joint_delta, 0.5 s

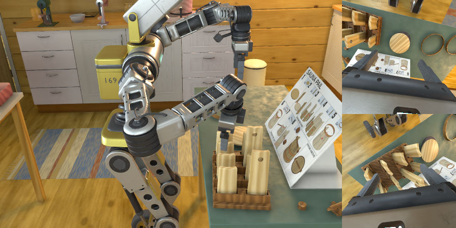R joints 53 81 -44 122 -73 86 -125, 343 -273 1012, 1 38 -92, 27 89 37, 110. L joints 110 14 -86 90 -70 99 -102, 404 3 1119, 0 0 -100, 0 100 0, 110. Torso joints 421. Base. Camera 230 -1203 1581, -7 88 -47, 100 5 -4

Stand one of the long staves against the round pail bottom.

R716385271458471516513500 L499501499501499499500500 T502 B500500500
